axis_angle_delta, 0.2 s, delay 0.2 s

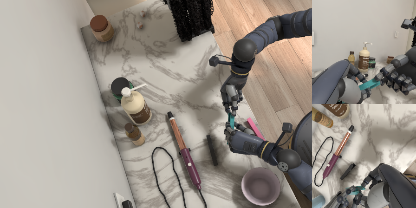R 517 -158 124, 28 86 -42, 30 -49 -82, 6, tips 16 30 123, 16 60 124, 6 43 73, -10 40 65, -21 39 59. L 533 -123 110, 9 -82 -56, -87 21 -45, 2, tips 16 -33 124, 16 -57 125, 6 -44 66, -10 -42 59, -22 -41 53. Camera 685 295 1338, 4 -44 -90, -93 32 -20

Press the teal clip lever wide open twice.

right position: 0.1 -0.1 -0.2; rotation: 0.83 -0.30 0.48 1.5; gripper: 0.0; thumb: 0.5 3.8 -1.8; index: 0.8 -3.6 -2.0; middle: 0.0 0.0 -0.4; ring: 0.0 0.0 -0.4; little: 0.1 0.0 -0.4
left position: 0.0 0.0 0.0; gripper: 0.0; thumb: -0.1 -0.5 -0.1; index: 0.1 0.5 -0.2; middle: 0.0 0.0 0.0; ring: 0.0 0.0 0.0; little: 0.1 0.1 0.0
